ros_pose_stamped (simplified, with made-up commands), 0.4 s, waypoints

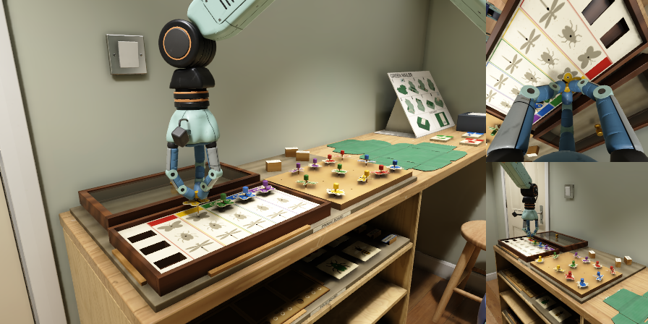R 456 257 82, -1 2 -100, 97 26 -1, 5, tips 0 -11 146, 10 5 146, -8 5 146. Base. Camera -35 561 291, 74 -62 -27, -65 -76 -3
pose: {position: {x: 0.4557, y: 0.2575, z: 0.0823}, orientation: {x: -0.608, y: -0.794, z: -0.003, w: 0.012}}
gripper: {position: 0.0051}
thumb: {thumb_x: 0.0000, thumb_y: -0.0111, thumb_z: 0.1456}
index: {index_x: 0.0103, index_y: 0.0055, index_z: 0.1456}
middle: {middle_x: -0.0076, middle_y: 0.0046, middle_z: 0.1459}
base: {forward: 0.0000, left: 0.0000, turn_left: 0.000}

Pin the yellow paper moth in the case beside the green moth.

pose: {position: {x: 0.4558, y: 0.2569, z: 0.0717}, orientation: {x: -0.606, y: -0.795, z: -0.003, w: 0.014}}
gripper: {position: 0.0000}
thumb: {thumb_x: 0.0000, thumb_y: 0.0016, thumb_z: 0.1386}
index: {index_x: -0.0069, index_y: -0.0052, index_z: 0.1346}
middle: {middle_x: 0.0090, middle_y: -0.0056, middle_z: 0.1344}
base: {forward: 0.0001, left: 0.0000, turn_left: 0.000}
